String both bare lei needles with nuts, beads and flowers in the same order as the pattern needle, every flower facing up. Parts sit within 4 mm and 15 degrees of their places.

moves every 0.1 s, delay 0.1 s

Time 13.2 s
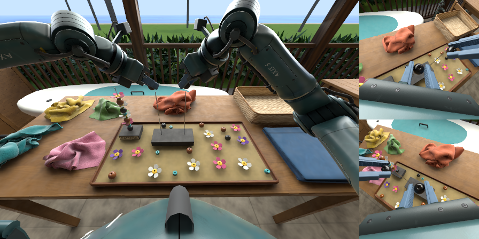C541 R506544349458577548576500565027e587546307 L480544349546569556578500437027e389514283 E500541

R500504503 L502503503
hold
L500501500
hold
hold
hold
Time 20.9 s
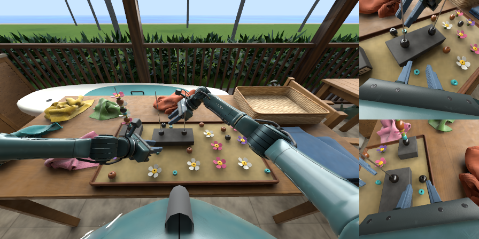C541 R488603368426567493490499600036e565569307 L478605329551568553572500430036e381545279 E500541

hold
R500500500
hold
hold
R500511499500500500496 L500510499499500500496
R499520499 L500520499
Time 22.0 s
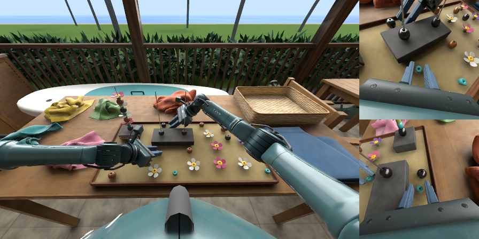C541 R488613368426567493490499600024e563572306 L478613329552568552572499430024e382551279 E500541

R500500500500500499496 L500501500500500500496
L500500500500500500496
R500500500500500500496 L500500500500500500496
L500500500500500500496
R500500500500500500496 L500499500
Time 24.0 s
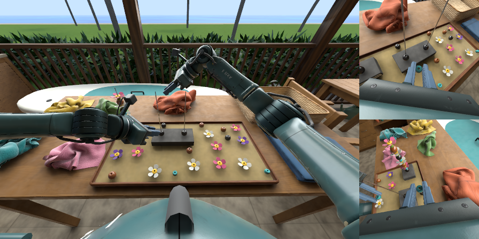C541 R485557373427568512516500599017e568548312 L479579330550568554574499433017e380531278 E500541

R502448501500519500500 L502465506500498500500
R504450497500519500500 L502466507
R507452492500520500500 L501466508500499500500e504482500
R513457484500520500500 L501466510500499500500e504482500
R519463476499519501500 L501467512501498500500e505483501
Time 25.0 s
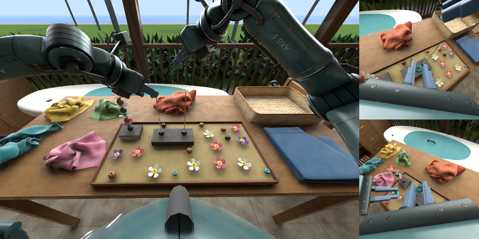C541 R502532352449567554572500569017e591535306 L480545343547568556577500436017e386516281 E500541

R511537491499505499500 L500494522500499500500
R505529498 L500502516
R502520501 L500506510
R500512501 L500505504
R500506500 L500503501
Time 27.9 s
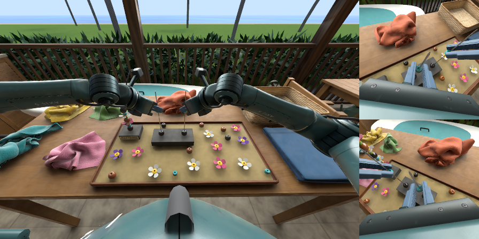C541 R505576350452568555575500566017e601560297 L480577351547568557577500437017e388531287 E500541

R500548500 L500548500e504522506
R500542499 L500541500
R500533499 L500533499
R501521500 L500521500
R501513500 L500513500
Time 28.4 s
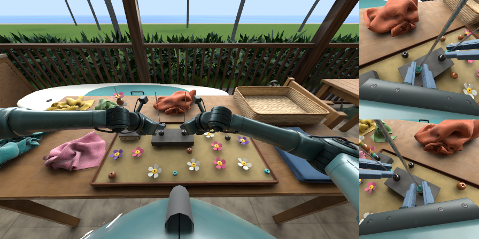C541 R505597350452568555575501566017e601570293 L481598350547568556577500437017e389541289 E500541

R500506500 L500506500
hold
hold
hold
R500500500500500500540 L500499500500500500540
R500500500500500500540 L500500500500500500540
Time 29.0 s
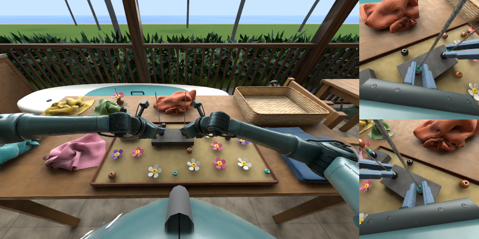C541 R505600350452568555575501566017e601571293 L481600350547568557577500437017e389542289 E500541

R500500500500500500540 L500500500500500500540
R500500500500500500535 L500500500500500500535
hold
hold
hold
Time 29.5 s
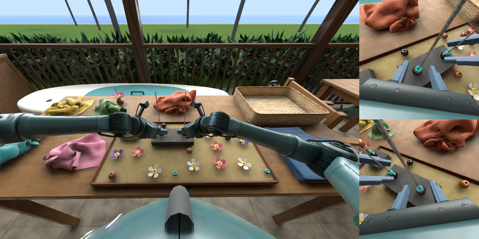C541 R505600350452568555575501566061e601571292 L481600350547568557577500437061e389542289 E500541

hold
R502498498 L498500498
R506494494 L495499494
R513490488 L490498488
R520487482 L484497483
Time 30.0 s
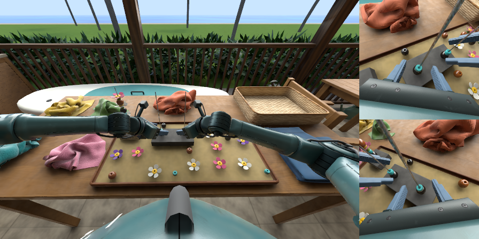C541 R507598348452568555575500566064e604570291 L479600349547568557577500436065e387542287 E500541

R531489479 L478496478e480494476
R542493480 L473496474
R549501483e541481461 L470499473
R551509488e538480457 L468503473
R547516492e531482459 L470507476
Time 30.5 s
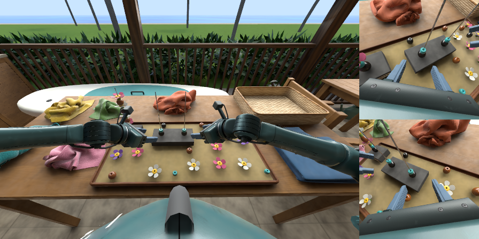C541 R527595339452568555575500566064e622561274 L466599336547568557577500437065e375540270 E500541

R539518494 L476511481
R527517495 L484513486
R516515496 L490512492
R508511497 L495509496
R503507499 L498506499
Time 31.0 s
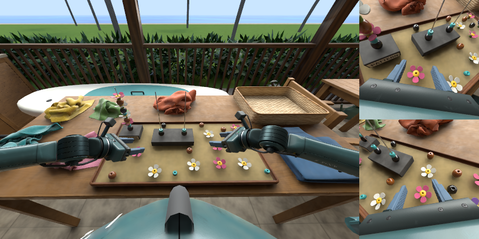C541 R542603336451568555575501566064e629557263 L457604328547568557577500437065e371542259 E500541

R501503501
hold
R500501500
hold
hold
hold
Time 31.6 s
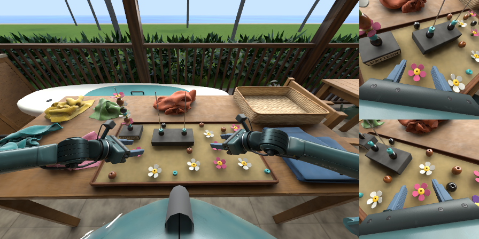C541 R543605336452568555575501566064e629558262 L456605328547568557577500437065e371542259 E500541

R500510500500500500497 L501510500500500500497
R500519500 L501520500500500500496
R499521500500500501497 L500521500
R499515500 L500515500500500500497
R500509499500500500497 L500509500
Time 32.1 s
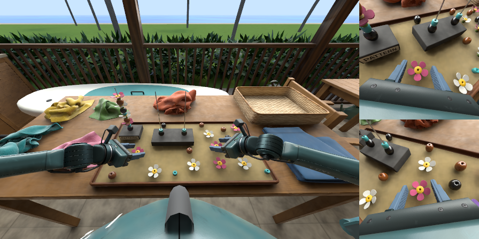C541 R542612336451568555575501566058e628561262 L456612328547568556577500437058e372545261 E500541

R500505500 L500505500500500500497
R500502500500500500497
L500501500500500500497
R501500500500500500497
L500500500500500500497
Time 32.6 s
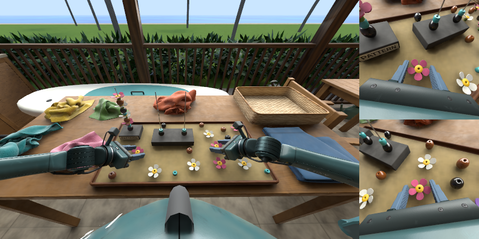C541 R542613336451568555575501566052e628561262 L456614328547568557577500437052e372546261 E500541

hold
R500500500
R500499500 L500499500
R500497500 L500498500
R500493500 L500493500
R499487500 L501488501
R497477500 L502478502e499490499
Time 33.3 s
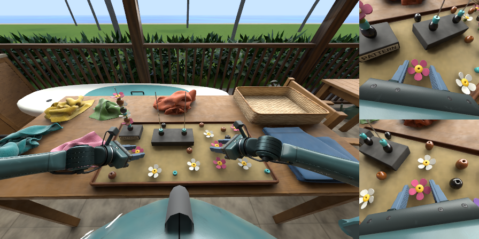C541 R542611336451568555575501566052e628560262 L457612328547568556577500437052e371545261 E500541

R495466501 L503468504e498484499
R493456503 L505458506
R490450504 L506453507
R487448504e496487517 L508450508
R486448505e493487521 L508450509
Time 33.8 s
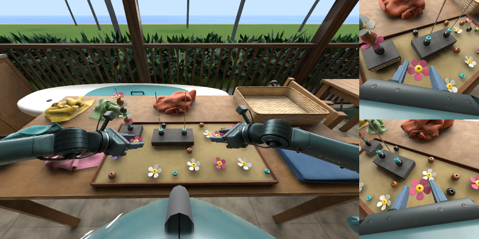C541 R539591337451568555575501566052e628555267 L459592331547568557577500437052e371537261 E500541

R485448506e490488524 L510450510
R483449507e486488528 L510451511
R481450508e483487531 L511451511
R479451509e481485532 L512452512
R476453510 L514452513
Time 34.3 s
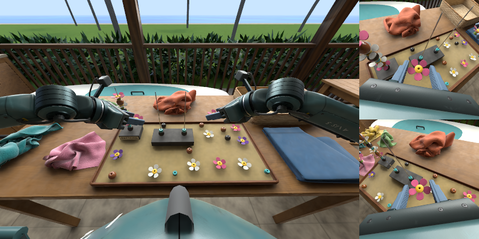C541 R530564340451568555575501566052e621548282 L464566336546568557577500437052e374527267 E500541

R473455512 L517454515
R468460514 L520457518
R464466515 L524462521e523474524
R464480514 L525475521e524479524
R468492513 L524489520
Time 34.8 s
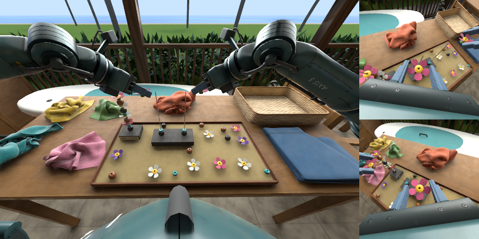C541 R514544347451568555575501566052e604539299 L474544345547568557577500437052e385515279 E500541

R477502509 L517502515
R486507506 L510507509
R494507502 L504507503
R497505501 L502504501
hold
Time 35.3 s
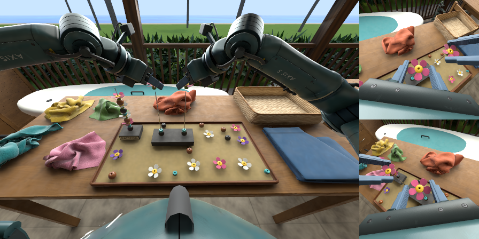C541 R506545350451568555575501566052e598539303 L481545351546568557578500437052e389515284 E500541

L500501500
hold
hold
hold
R500503500 L500503500
R500505499 L500505500
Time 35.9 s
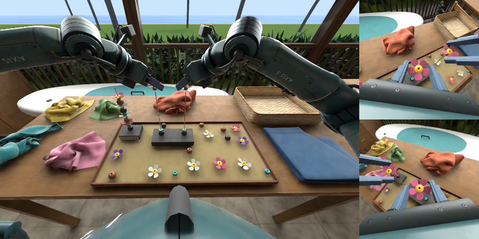C541 R505546350451568555575501566052e598540303 L481546351547568557577500437052e389515284 E500541

R500506499 L500506500
R500506500 L500506500
R500506500 L500506499
R500506500 L500506500
hold
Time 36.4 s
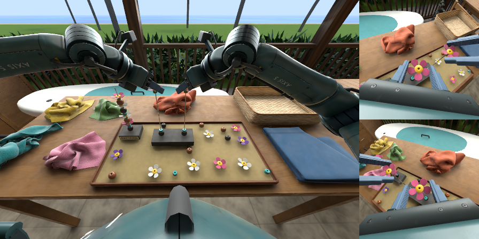C541 R505549350451568555575501566052e598542302 L481549351547568557577500437052e389516284 E500541

L500501500
hold
R500500500
R500501500 L500501500
R500506500 L500506500
R500513500 L500513500
R500523500 L500523500
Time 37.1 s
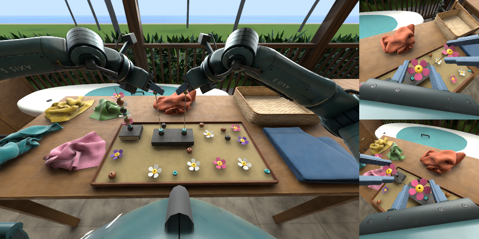C541 R505551350451568555575501566052e599543302 L481551351547568557577500437052e388518284 E500541

R500531500 L500531500e499509502
R500538500 L500538500
R500543500e506520493 L500543500
R500546500e504519493 L499546500
R500546500 L500546499
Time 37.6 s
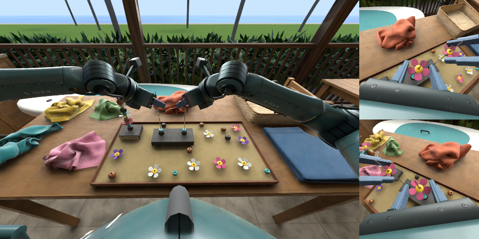C541 R505569350451568555575501566052e601553299 L481569351547568557577500437052e388525286 E500541

R501546500 L500546499
R501545500 L500545500500500500496
R500540500 L500540500500499500508e504520506
R500532499 L500532499
R500521499 L500521500
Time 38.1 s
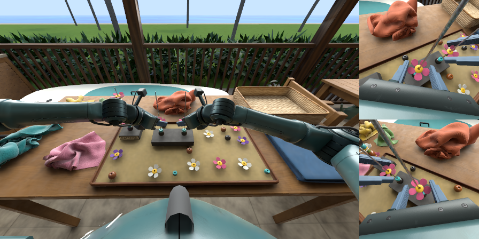C541 R505592350451568555575501566052e602564295 L481592350546568557578499437052e389537289 E500541

R500513500 L500513500
R500506500 L500506500
hold
hold
hold
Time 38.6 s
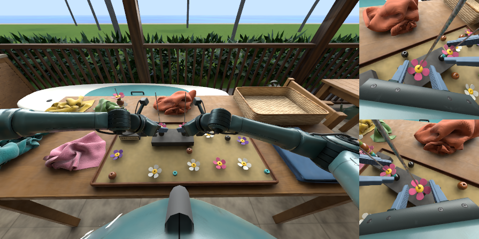C541 R505597350451568555575501566052e602566294 L481597350546568557578500437052e389539289 E500541

R500500500500500500509 L500500500500500500510
L500500500500500500509
hold
hold
L500499500
R503497497 L498496497
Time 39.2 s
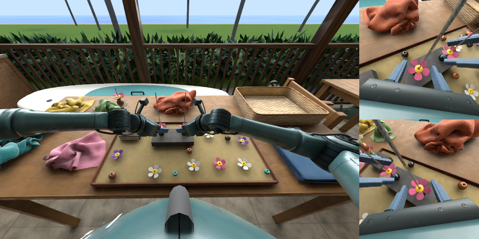C541 R505597350451568555575501566061e602566294 L481597350546568557578499437061e389539289 E500541

R508494493 L496492493
R517490488500499500500 L496486486500498500500
R525489486500497499500 L499482480500496500500
R536491492500496500500 L511482475500494500500
R544495501500494500500 L523486473500492500500e516496516
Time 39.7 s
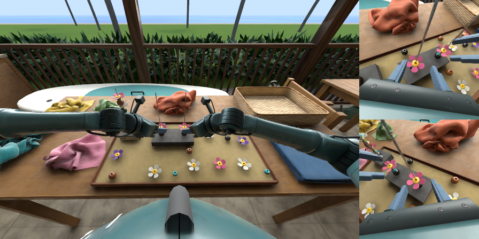C541 R516592345450568553573501568061e612562287 L481590342544568559581499441061e387538287 E500541

R548501511500493500500e531480472 L533492476500491500500
R547504518500492500500 L538498481500490501500
R546507522500492500500 L541505486500489500500
R545509523500492500500 L542511489500489500500
R544511523500493500500 L539518492500490500500
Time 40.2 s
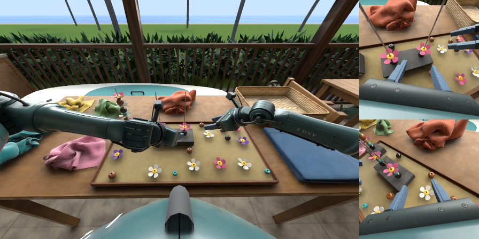C541 R540594354443568546563501577061e624554276 L501589333532568566590499457061e409541304 E500541

R542513522500493500500 L535524494500492500500e551520519
R537516518500494500500 L526527497500493500500e539518512
R529516513500496500500 L518526499500495500500
R518516507 L509522499500497500500
R509513504 L504516499
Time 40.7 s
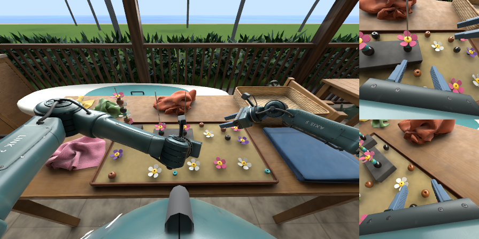C541 R557601363439567542557501582061e624556274 L513602331524568569595499467061e427550310 E500541

R503510502 L501509500
R501505501 L500505500
L500502500
R500501499500499500500
hold
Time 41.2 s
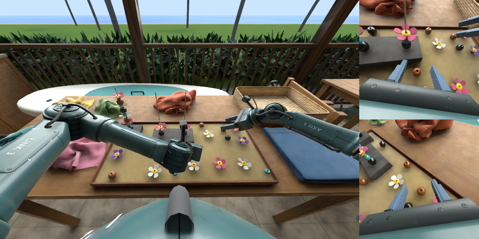C541 R558604363439567541557501582061e624557274 L514605331524568569595499467061e428552309 E500541

R500500500
R500501500500500499493 L500501500500500500493
R500509500 L500509500
R500518500500500500493 L500518500
R500521500500500500493 L500520500500500500493
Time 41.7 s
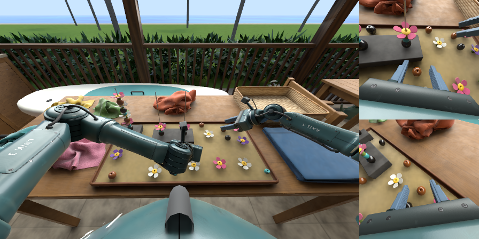C541 R558608363439568541556500583050e623559274 L514608331524568569595499467054e428554309 E500541

R500516500500500500493 L500516500
R500510500500500500493 L500510499500500500493
R500505500500500500493 L500506499
R499502500500500500493 L500502500500500500493
R500501500500500500493
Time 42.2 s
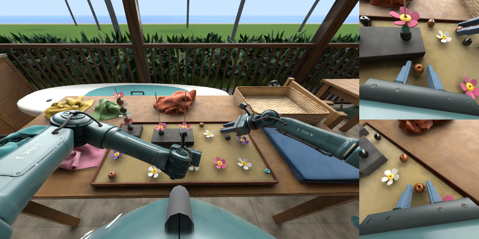C541 R558613363439568541556500583033e622561274 L514613331524568569595499467033e429558308 E500541

R500501500500500500493 L500500500500500500493
R500500500500500500493
L500500500500500500493
R500500500500500500493
R500499500 L500499500500500500493
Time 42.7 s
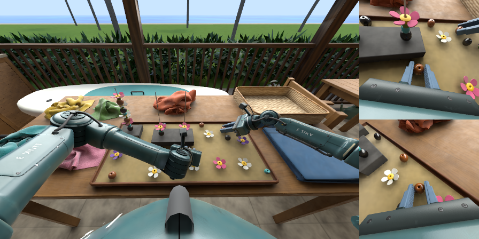C541 R558613363439568541556500583026e622561274 L514613331524568569595499467027e429558308 E500541

R500498500 L500498500500500500504
R499493500 L499494501e500494501
R498487499 L499488501e499490502
R493478498500501500500 L498478501e496484503
R488469497 L496469501
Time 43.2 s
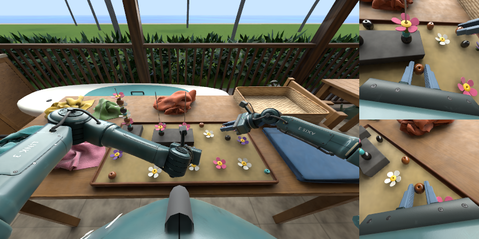C541 R557608363439568542557500582026e623559274 L513608331524568569595499467026e428554309 E500541

R481460496500503500500 L492460503500502500500
R477454495500504500500 L489454504500504500500
R474453493500505500500 L487451506500506500500e475467495
R472453493500505500500e500489504 L486451507500507500500e472465492
R471453493500506500500e495483513 L486452509500508500500e470467489
